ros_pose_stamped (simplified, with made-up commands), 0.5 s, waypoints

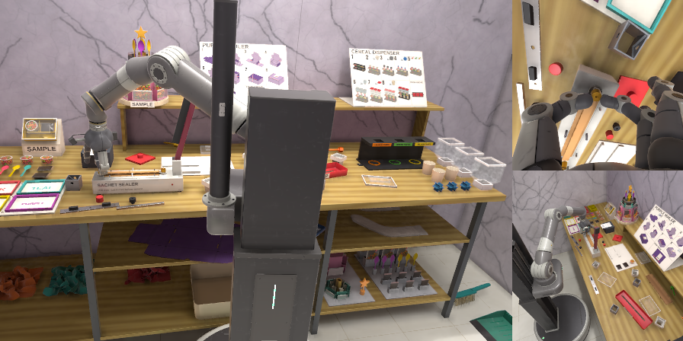R 435 615 90, 11 7 -99, 87 47 13, 11, tips 0 -20 158, 30 94 176, 0 14 160, -30 95 176. Base. Camera -1008 149 739, 91 -8 -40, -6 -100 7
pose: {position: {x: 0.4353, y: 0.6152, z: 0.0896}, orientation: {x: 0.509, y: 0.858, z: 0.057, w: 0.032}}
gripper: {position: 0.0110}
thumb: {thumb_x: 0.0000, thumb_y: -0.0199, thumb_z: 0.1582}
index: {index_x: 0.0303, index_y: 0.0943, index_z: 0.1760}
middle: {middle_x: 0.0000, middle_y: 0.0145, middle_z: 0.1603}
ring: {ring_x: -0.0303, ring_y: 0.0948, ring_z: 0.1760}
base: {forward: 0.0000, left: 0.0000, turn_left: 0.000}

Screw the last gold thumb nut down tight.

pose: {position: {x: 0.4340, y: 0.6166, z: 0.0894}, orientation: {x: 0.883, y: 0.465, z: 0.031, w: 0.060}}
gripper: {position: 0.0000}
thumb: {thumb_x: 0.0000, thumb_y: -0.0103, thumb_z: 0.1530}
index: {index_x: 0.0303, index_y: 0.0941, index_z: 0.1759}
middle: {middle_x: 0.0000, middle_y: 0.0004, middle_z: 0.1521}
ring: {ring_x: -0.0303, ring_y: 0.0946, ring_z: 0.1761}
